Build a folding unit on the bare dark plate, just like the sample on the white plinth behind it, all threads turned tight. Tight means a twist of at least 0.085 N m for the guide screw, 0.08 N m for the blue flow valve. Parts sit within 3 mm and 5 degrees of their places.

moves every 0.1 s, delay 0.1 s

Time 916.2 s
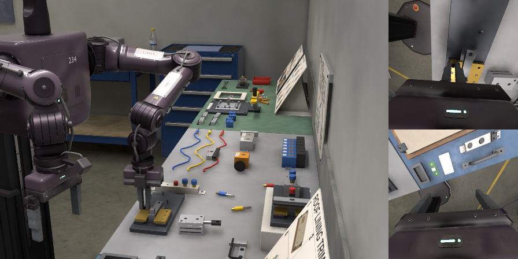C518 R428624466500600500456500410110e360523461 L463665563500600500594500466008e494565622

L499500501500552500500e501488494
L499500501500553500500
L499500501500553500500
L499500501500553500500e499486491
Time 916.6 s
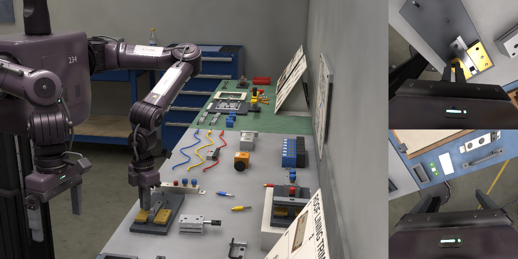C518 R428624466500600500456500410110e360523461 L463665563500600500550500413008e494561620

L499500501500553500500
L499500502500553500500
L499500502500553500500e498487491
L499500502500553500500
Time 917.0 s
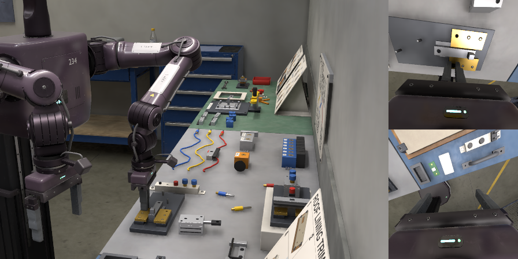C518 R428624466500600500456500410110e360524461 L463665562500600500462500407008e494554616

L499500502500553500500
L499500502500552500500
L499500502500552500500e499495496
L499500502500553500500
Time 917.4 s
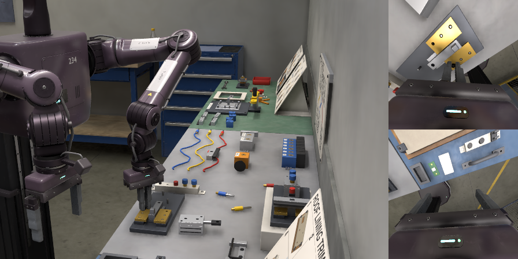C518 R428624466500600500456500410110e360523461 L463665562500600500407500463008e493549613

L499499503500553500500e500500500
L499499503500553500500
L500499503500553500500e501503503
L500499503500553500500
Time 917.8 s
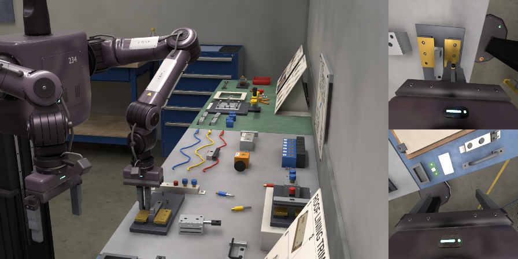C518 R428624466500600500456500410110e360523461 L463665562500600500409500542008e493549613

L500499502500552500500e500502500
L500499502501552500500
L500499502500553500500
L500499502500554500500
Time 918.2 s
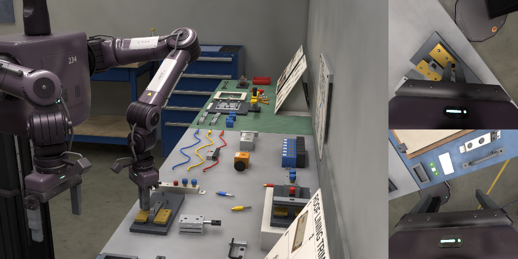C518 R428624466500600500456500410110e360523461 L463665562500600500457500590008e492548612

L499499502500549500510
L499499502500531500509
hold
hold
